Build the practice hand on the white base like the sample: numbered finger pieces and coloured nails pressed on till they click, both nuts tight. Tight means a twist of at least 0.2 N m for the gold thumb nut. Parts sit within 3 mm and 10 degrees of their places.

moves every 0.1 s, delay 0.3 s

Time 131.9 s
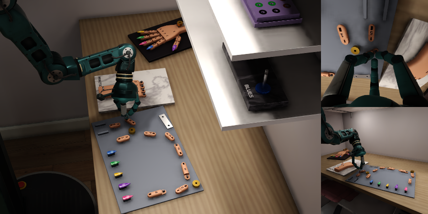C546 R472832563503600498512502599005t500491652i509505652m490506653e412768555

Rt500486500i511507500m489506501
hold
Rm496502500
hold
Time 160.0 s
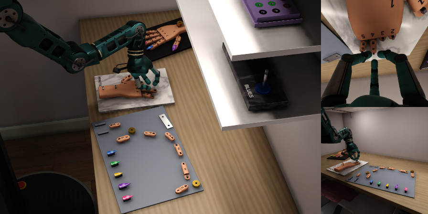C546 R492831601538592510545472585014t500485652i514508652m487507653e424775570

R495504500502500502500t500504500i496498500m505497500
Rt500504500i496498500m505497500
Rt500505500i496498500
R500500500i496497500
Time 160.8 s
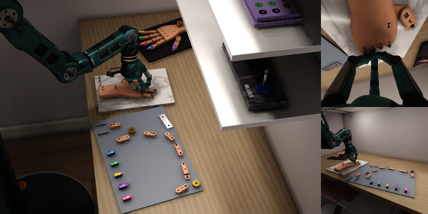C546 R487832601536591519544466583000t500492653i508504654m493504654e420778567

R499504498t500505498
R500505499500501500500
R500504499500504500500
R500504500500505501500m507496496
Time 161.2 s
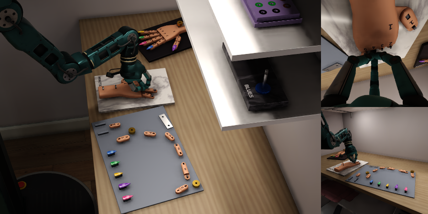C546 R487833600536591519544465583000t500493652i507504653m494504654e420778566

Rt500503498m506496496
hold
hold
Rt500503499
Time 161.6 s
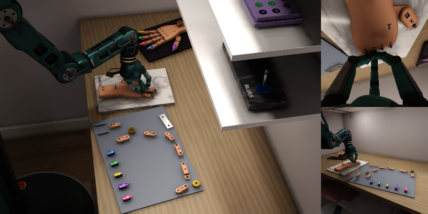C546 R487833600537591517548465580000t500494652i507504653m493504654e420778567

R499505499
R499507498t500504499m507496497
R498510498
R498513498
R497515498
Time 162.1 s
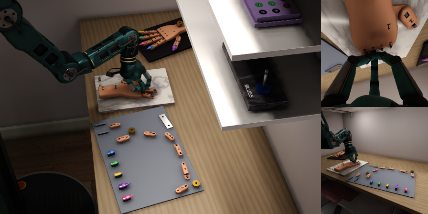C546 R487833600537591518548465580000t500494652i507504653m493504653e420778567

R497517498
R497518498
hold
R497519498
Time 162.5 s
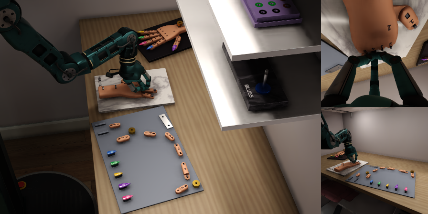C546 R487833600539590518548463580000t500494652i507504653m493504654e420778566

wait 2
R502500501498500502500t500504499i493496497m509495495
R501496500t500504498i492495496m510494494
R501487499502500495500t500499499i498499498m504498497
R498474497508501488500t500489499i508505499m492504498
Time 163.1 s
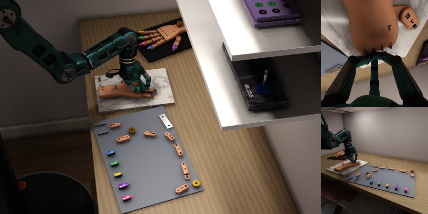C546 R487833600538591518548464580000t500494652i507504653m493504654e420778567

R499460490513506484500t500482500i515509500m485509499
R503455483518512484500t500483501m485509500
R509468473520519491500i510506501
R514484466521525499500t500496500
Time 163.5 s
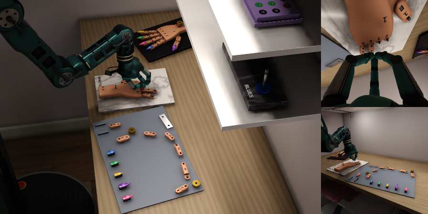C546 R487822599551582525545450574013t500484652i513507652m488507652e413782561

R517494462522528504500
R516499461521529507500
R515500461520529508500
R515500461520529508500
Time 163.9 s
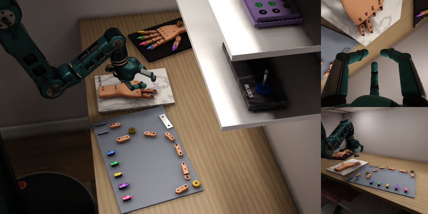C546 R492813587565571528558431542035t500474653i522513653m478513653e409784554

R515500461519529509500
R515500462518529511500
R516500463517529512500
R515500464515529513500
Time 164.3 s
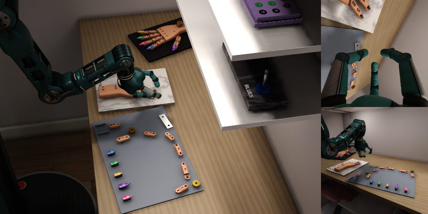C546 R499813568567572520574435484036t500473653i523513653m478513653e413784547

R515499464514529514500
R515499465513529516500
R514499468511529518500
R514499470510528520500
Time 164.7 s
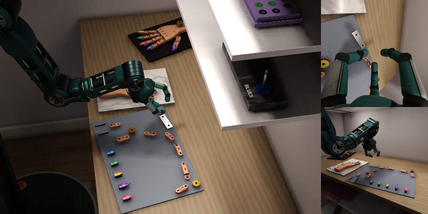C546 R505813553560579511570455444036t500473653i523513653m478513653e419782542

R514499472508526523500
R513499472506525524500
R512499472505527521500
R513500470504530517500
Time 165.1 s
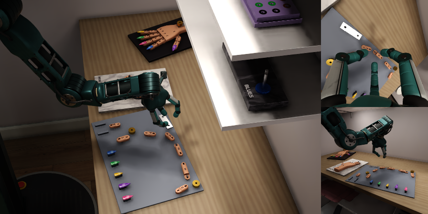C546 R511813538534594504543488411036t500473653i523513653m478513653e436772533

R513500467503532511500
R513500464502534506500
R514500463501536504500
R515500464500536503500
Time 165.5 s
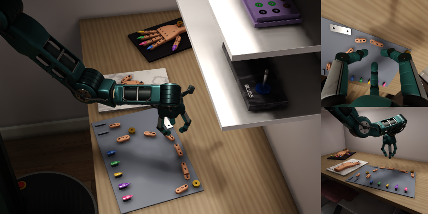C546 R516813524510600502502502400036t500473653i523513653m478513653e447760525

R515500464499535503500
R514500466498533502500
R511500472498527502500
R508500479499520501500
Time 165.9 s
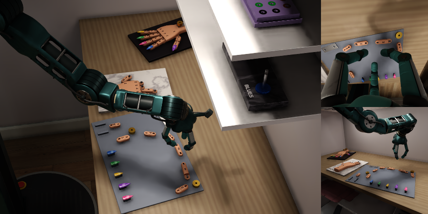C546 R521813510504600500456502410036t500473653i523513653m478513653e449757520

R505500489499511500500
hold
R500500501
hold
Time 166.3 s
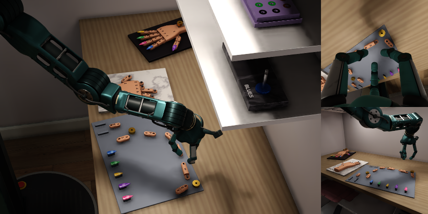C546 R525813498501600497426499433036t500473653i523513653m478513653e451752515

R500501500
R500505500e500505500
R500512500e499513500
R499520500e499520500
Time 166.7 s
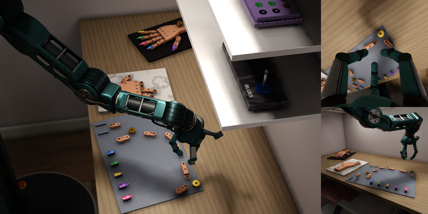C546 R525813499501600497426498433036t500473653i523513653m478513653e451752515

R500525500e500521500
R500527500e500521500
R500523500e500521500
R500520500e500521500
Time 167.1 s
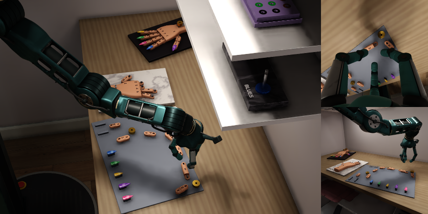C546 R525821499501600497426498433036t500473653i523513653m478513653e451759515

R500517500e500521500
R500512500e500520501
hold
hold
